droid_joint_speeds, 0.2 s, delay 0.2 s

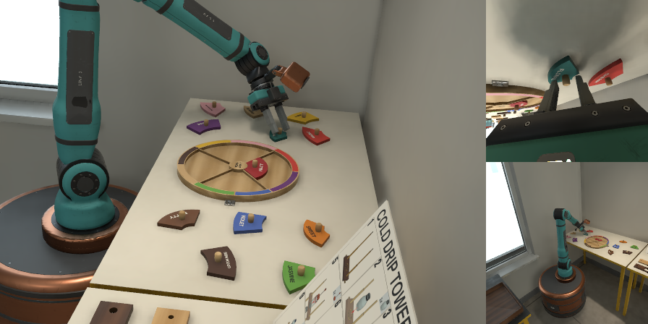R joints -48 -1 126 -51 53 103, 541 323 28, 60 -26 -76, 40 92 0, 34. Base. Camera 1132 -1115 687, -39 80 -45, 88 46 6

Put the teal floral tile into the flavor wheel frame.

[0.00, 0.00, 0.00, 0.01, 0.00, -0.01, 0.97, 0.000, 0.000, 0.00]
